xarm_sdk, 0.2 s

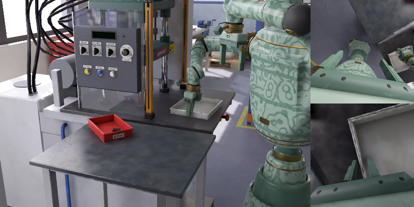R 326 -344 871, 8 -9 -99, -76 -65 0, 30. L 347 6 1188, 0 0 -100, 0 -100 0, 110. Camera 1129 1093 1471, -37 -87 -32, -92 39 0
right.set_servo_cartesian([326.3, -344.0, 870.8, -179.9, -6.6, -49.5])
right.set_gripper_position(229)
left.set_servo_cartesian([346.7, 6.4, 1188.1, -180.0, 0.1, 0.1])
left.set_gripper_position(850)

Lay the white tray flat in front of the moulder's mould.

right.set_servo_cartesian([325.7, -343.9, 882.4, -179.5, -6.4, -49.5])
left.set_servo_cartesian([346.7, 6.3, 1188.0, -180.0, 0.0, 0.1])
